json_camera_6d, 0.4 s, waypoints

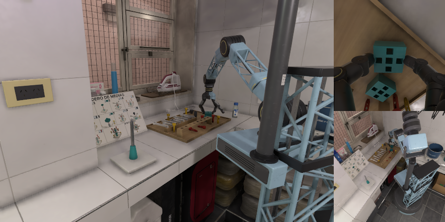R 353 6 1640, 3 96 28, 99 1 -14, 52, tips 0 -39 176, 30 118 163, 0 36 178, -30 118 163. Base. Camera 503, 1 -96 -27
{"arm": {"position": [0.353, 0.006, 1.640], "rotation": [0.134, -0.277, 0.952, 0.990, 0.006, -0.137], "gripper": 0.052, "thumb": [0.000, -0.039, 0.176], "index": [0.030, 0.118, 0.163], "middle": [0.000, 0.036, 0.178], "ring": [-0.030, 0.118, 0.163]}, "base": [0.000, 0.000, 0.000]}

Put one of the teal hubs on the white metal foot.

{"arm": {"position": [0.353, -0.044, 1.625], "rotation": [0.134, -0.277, 0.952, 0.991, 0.006, -0.137], "gripper": 0.037, "thumb": [0.000, -0.018, 0.171], "index": [0.030, 0.105, 0.171], "middle": [0.000, 0.006, 0.169], "ring": [-0.030, 0.105, 0.171]}, "base": [0.000, 0.000, 0.000]}
